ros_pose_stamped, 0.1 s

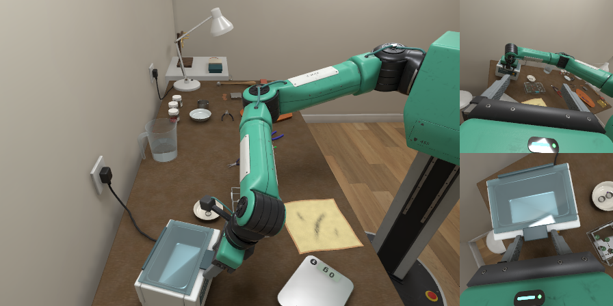R 740 -322 923, 21 -40 -89, -88 -47 0, 62. L 456 23 1205, 31 -93 -19, -91 -35 22, 110. Camera 997 -51 1498, -61 -54 -59, -67 74 2
right_pose: {position: {x: 0.7401, y: -0.3218, z: 0.9234}, orientation: {x: 0.834, y: -0.501, z: 0.198, w: 0.121}}
right_gripper: {position: 0.0619}
left_pose: {position: {x: 0.4564, y: 0.0228, z: 1.2050}, orientation: {x: 0.673, y: -0.377, z: 0.470, w: 0.429}}
left_gripper: {position: 0.1100}

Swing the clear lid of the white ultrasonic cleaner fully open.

right_pose: {position: {x: 0.7404, y: -0.3219, z: 0.9234}, orientation: {x: 0.834, y: -0.501, z: 0.198, w: 0.121}}
right_gripper: {position: 0.0589}
left_pose: {position: {x: 0.4563, y: 0.0228, z: 1.2050}, orientation: {x: 0.673, y: -0.377, z: 0.470, w: 0.429}}
